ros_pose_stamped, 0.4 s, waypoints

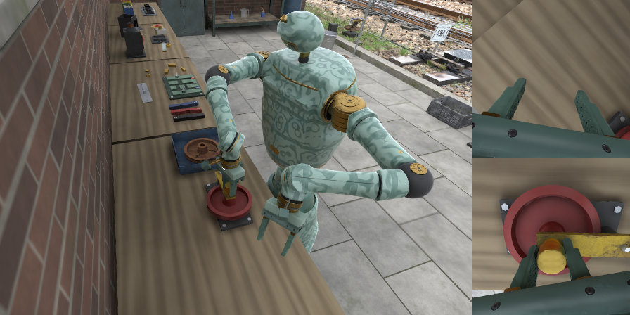R 463 128 101, 1 0 -100, 3 -100 0, 35. L 483 405 132, 41 16 -90, 36 -93 0, 72. Base. Camera 855 755 842, -43 -65 -63, -85 53 4
right_pose: {position: {x: 0.4631, y: 0.1283, z: 0.1009}, orientation: {x: -1.000, y: -0.016, z: -0.003, w: 0.002}}
right_gripper: {position: 0.0347}
left_pose: {position: {x: 0.4830, y: 0.4055, z: 0.1320}, orientation: {x: -0.958, y: -0.181, z: -0.220, w: 0.041}}
left_gripper: {position: 0.0716}
base: {forward: 0.0000, left: 0.0000, turn_left: 0.000}

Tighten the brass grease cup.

right_pose: {position: {x: 0.4588, y: 0.1268, z: 0.0994}, orientation: {x: -0.909, y: 0.417, z: 0.001, w: -0.001}}
right_gripper: {position: 0.0000}
left_pose: {position: {x: 0.4822, y: 0.4053, z: 0.1325}, orientation: {x: -0.958, y: -0.181, z: -0.220, w: 0.041}}
base: {forward: 0.0000, left: 0.0000, turn_left: 0.001}
